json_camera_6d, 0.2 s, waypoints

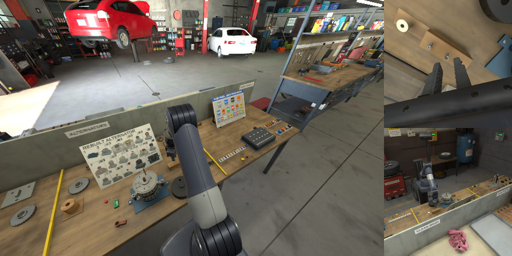R -124 207 892, 1 77 63, -16 62 -76, 23. Base. Camera 821, 0 -78 -63
{"arm": {"position": [-0.124, 0.207, 0.892], "rotation": [0.987, 0.096, -0.130, -0.162, 0.625, -0.764], "gripper": 0.023}, "base": [0.000, 0.000, 0.000]}

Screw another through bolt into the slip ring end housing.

{"arm": {"position": [-0.119, 0.222, 0.905], "rotation": [0.984, 0.105, -0.143, -0.177, 0.620, -0.764], "gripper": 0.023}, "base": [0.000, 0.000, 0.000]}
